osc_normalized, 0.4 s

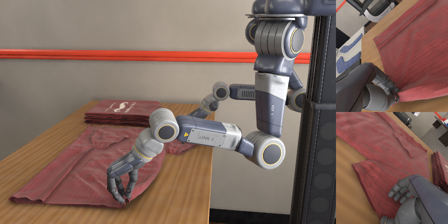R 339 -135 816, 1 0 -100, 100 3 1, 42, tips 15 18 124, 21 75 125, 4 75 125, -13 76 122, -27 77 109. L 475 357 837, -1 0 -100, -100 -3 1, 0, tips 15 -39 125, 22 -52 126, 4 -53 126, -13 -47 122, -28 -48 109. Base. Camera 232 1152 1309, 15 -95 -28, -99 -15 0

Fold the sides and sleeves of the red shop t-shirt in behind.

[0.000, 0.004, -0.002, 0.000, 0.000, 0.000, 0.33, -0.003, 0.038, 0.006, 0.000, -0.031, 0.000, -0.006, -0.030, -0.002, 0.000, -0.029, 0.000, 0.002, -0.033, -0.001, 0.000, 0.000, 0.000, 0.000, 0.000, 0.000, 1.00, 0.000, 0.000, 0.000, 0.000, 0.000, 0.000, 0.000, 0.000, 0.000, 0.000, 0.000, 0.000, 0.000, 0.000, 0.000, 0.000, 0.000, 0.000]
